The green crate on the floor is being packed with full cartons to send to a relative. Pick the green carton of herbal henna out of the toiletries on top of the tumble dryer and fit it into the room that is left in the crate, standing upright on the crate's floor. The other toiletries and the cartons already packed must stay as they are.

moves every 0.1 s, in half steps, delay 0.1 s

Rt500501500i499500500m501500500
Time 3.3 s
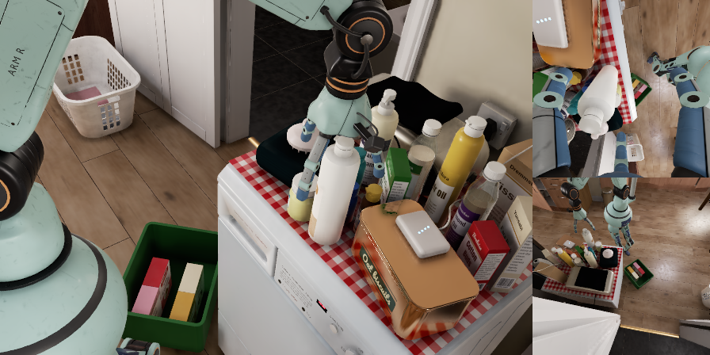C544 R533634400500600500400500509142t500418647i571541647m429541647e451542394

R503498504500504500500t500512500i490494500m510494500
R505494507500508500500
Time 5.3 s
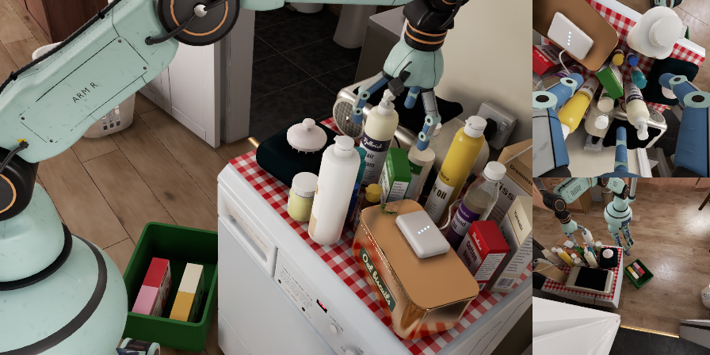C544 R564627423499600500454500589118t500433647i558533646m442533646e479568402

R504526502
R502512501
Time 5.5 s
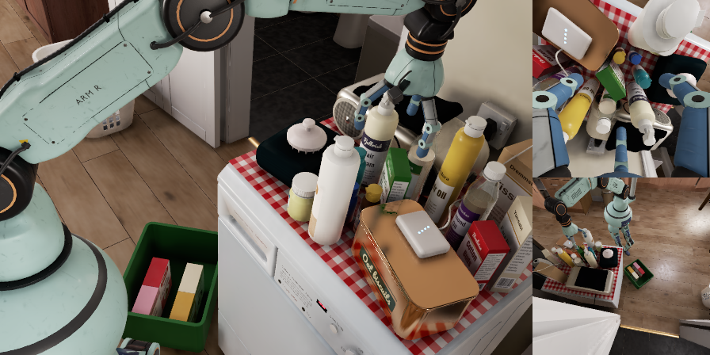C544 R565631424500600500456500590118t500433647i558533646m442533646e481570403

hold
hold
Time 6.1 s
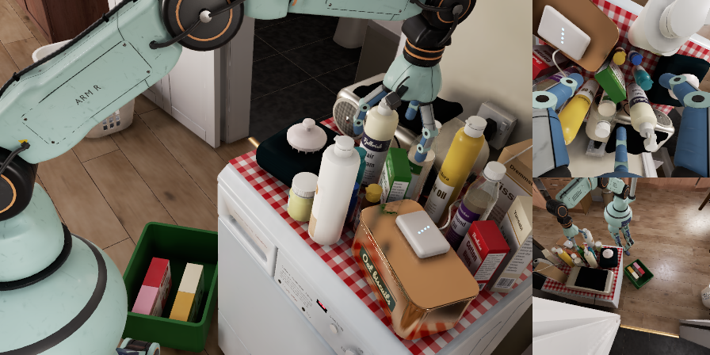C544 R565634424500600500456500590118t500433647i558533646m442533646e481570403

R497552501
R497558501
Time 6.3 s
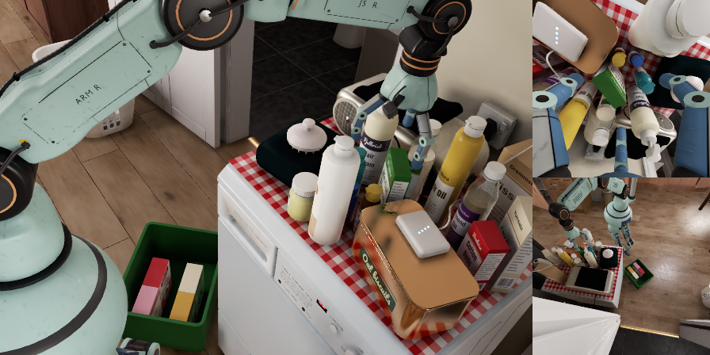C544 R565639424500600500456500590118t500433647i558533646m442533646e481570403

R497558501
R498550499498500499500
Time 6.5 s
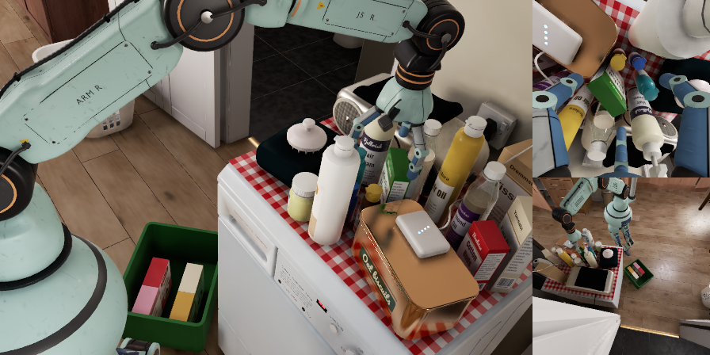C544 R565645424500600500456500590118t500433647i558533646m442533646e481570403

R498540499
R498530499
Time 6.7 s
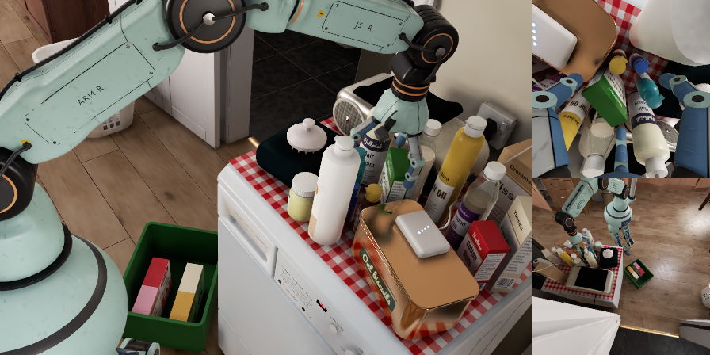C544 R564650424500600500456500590118t500433647i558533646m442533646e481571404

R500522500
R500512500
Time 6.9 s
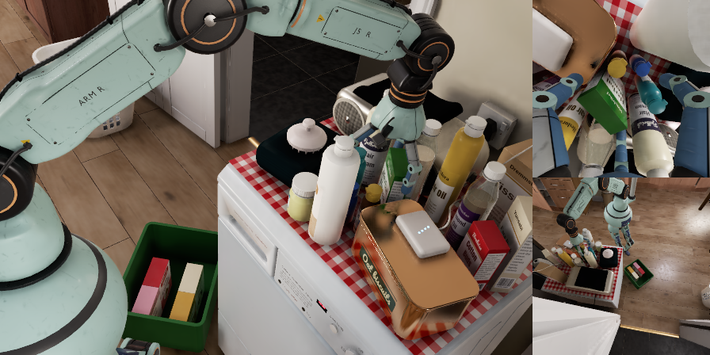C544 R564653424500600500456500590118t500433647i558533646m442533646e482572404

hold
hold
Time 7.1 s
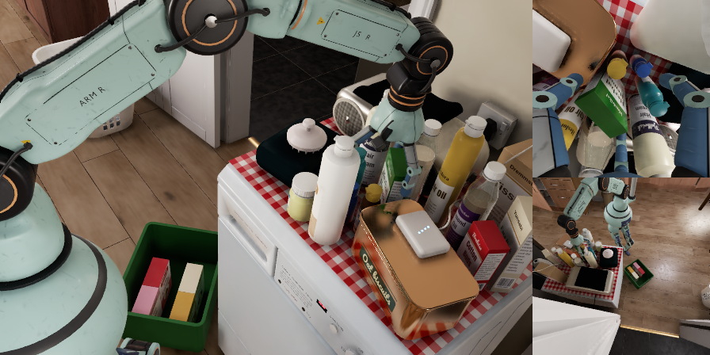C544 R564654424500600500456500590118t500433647i558533646m442533646e482572404

R500500500t500510501i502501501m508495501
Rt500515501i508504498m512493501
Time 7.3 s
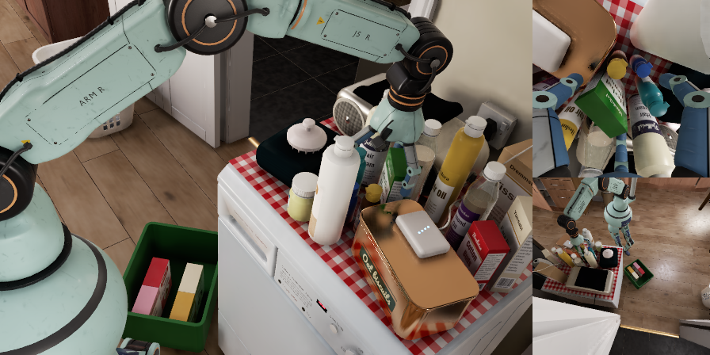C544 R564654424500600500456500590118t500433647i558533646m442533646e482572404

Rt500514501i510506497m512493501
Rt500510500i510506497m510494500
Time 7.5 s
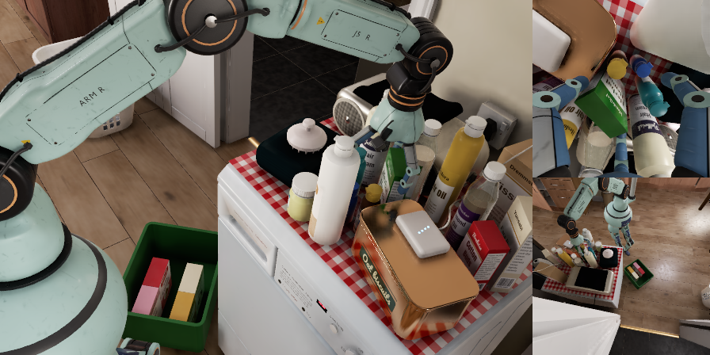C544 R564654424500600500456500590108t500444648i562535646m450529647e482572404

Rt500509499m510494499
Rt500510499i505503499m511492500
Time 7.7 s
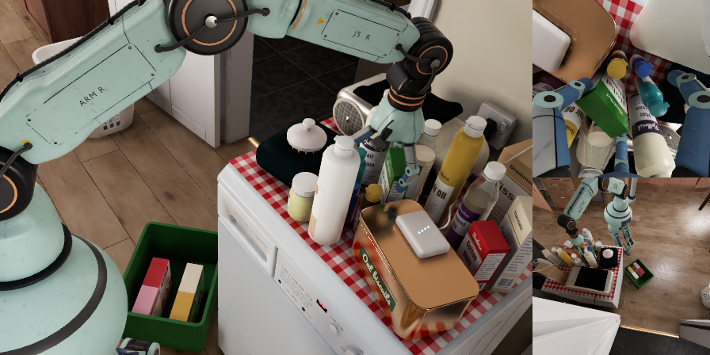C544 R564654424500600500456500590109t500447648i568539644m453528647e482572404

Rt500512499i504502499
Rt500514499i504502499
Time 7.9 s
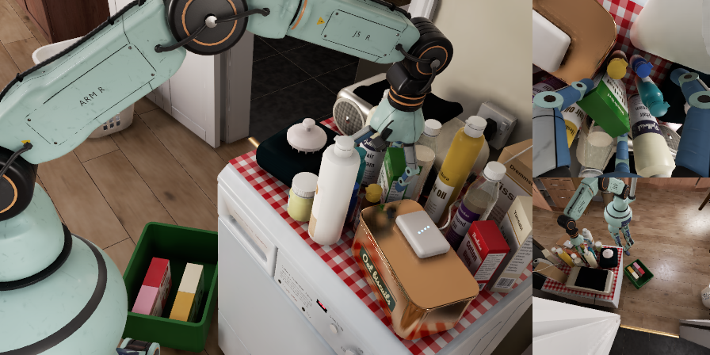C544 R564654424500600500456500590109t500448647i570541644m455529647e482572404

Rt500515499i504502499
Ri504502499
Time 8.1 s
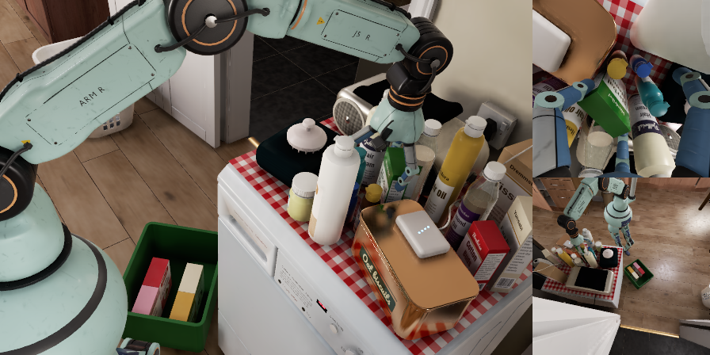C544 R564654424500600500456500590110t500450648i573542643m454531648e482572404

hold
hold
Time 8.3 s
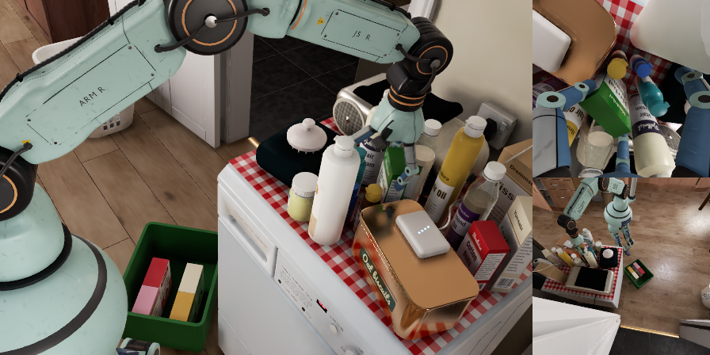C544 R564654424500600500456500590111t500452648i575543643m454532648e482572404

R501484503
R501464503
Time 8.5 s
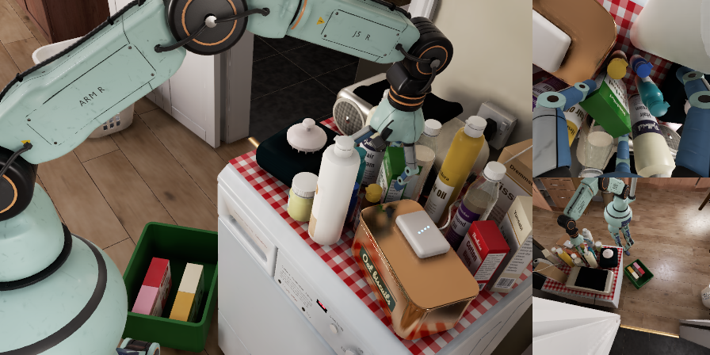C544 R564654424500600500456500590112t500452648i576544642m454532648e482572404

R504442505
R508426506
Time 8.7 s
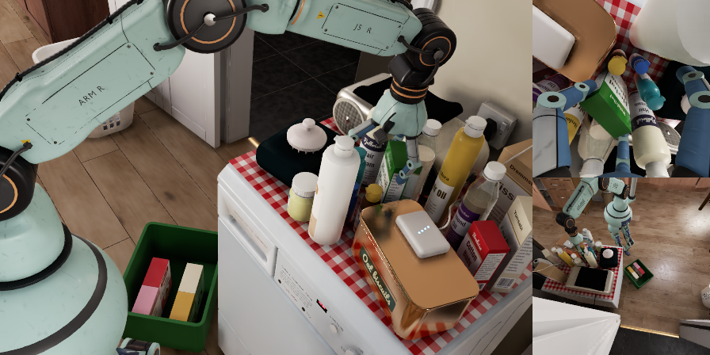C544 R565649424500600500456500590112t500452648i576544642m454532648e481571404

R508410506
R504398502
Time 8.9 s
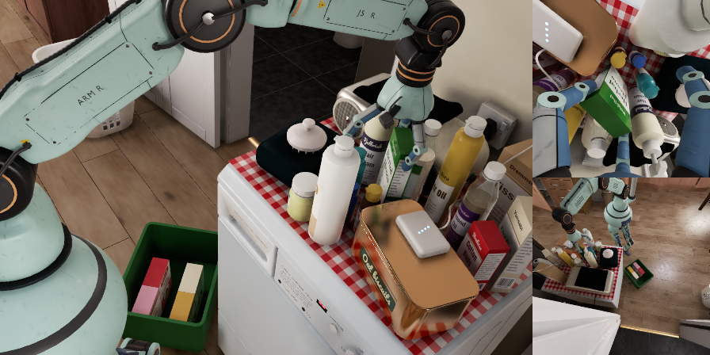C544 R565640425500600500456500590112t500452648i576544642m454532648e481571404

R493398496
R483396489
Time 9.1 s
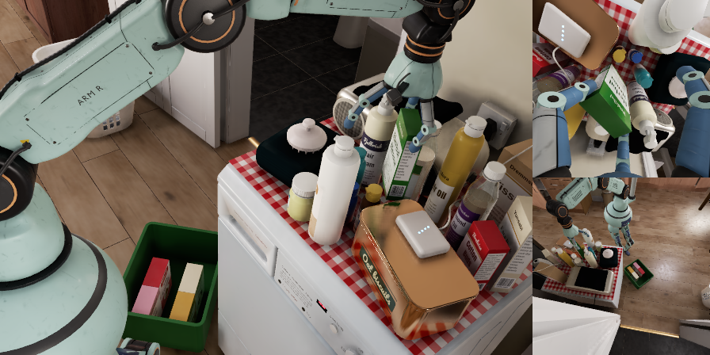C544 R565629425500600500456501590112t500452648i576544642m454532648e481571404

R473400486
R466400487
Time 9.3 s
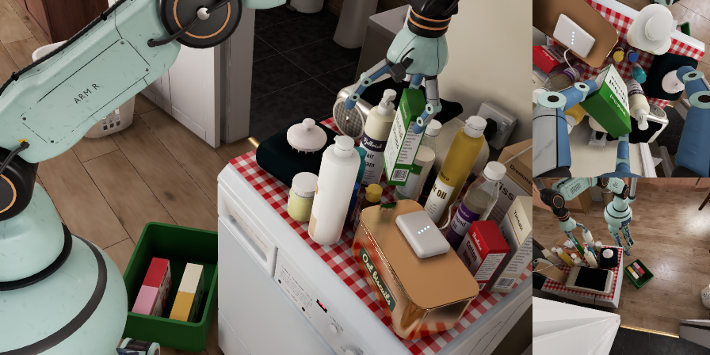C544 R563618423501600500456501590112t500452648i576544642m454532648e480569403

R460404486
R457410487
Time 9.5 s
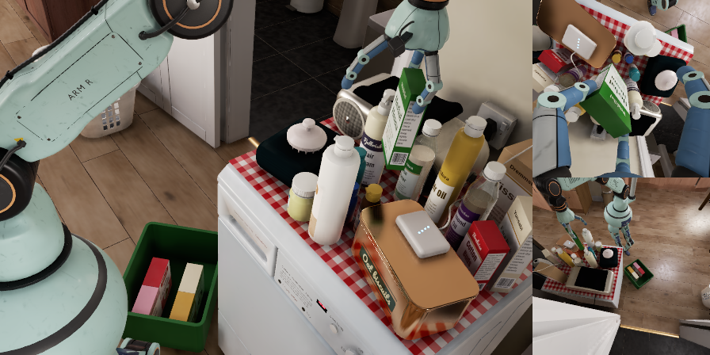C544 R560610422501600500456501590112t500452648i576544642m454532648e477565402

R459418488
R465432489
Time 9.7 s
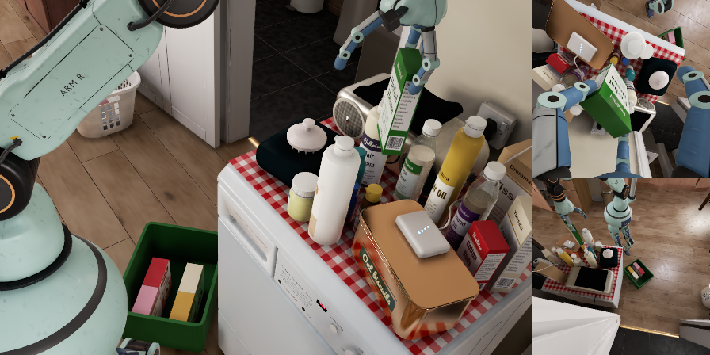C544 R554598420501600500456501590112t500452648i576544642m454532648e474561400

R473450491
R483466494
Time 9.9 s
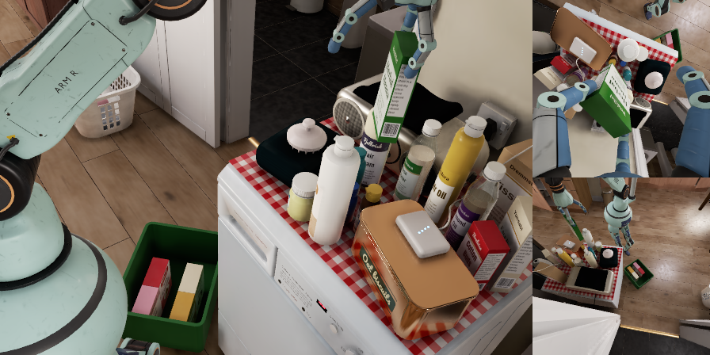C544 R551591419501600500456501590112t500452648i576544642m454532648e472558400

R490482497
hold
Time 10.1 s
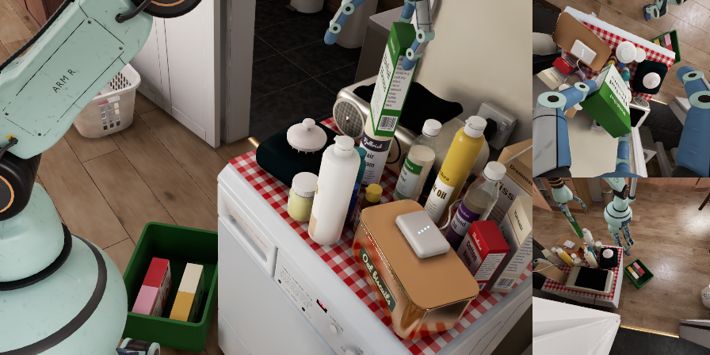C544 R549588419501600500456501590112t500452648i576544642m454532648e471557399

hold
hold
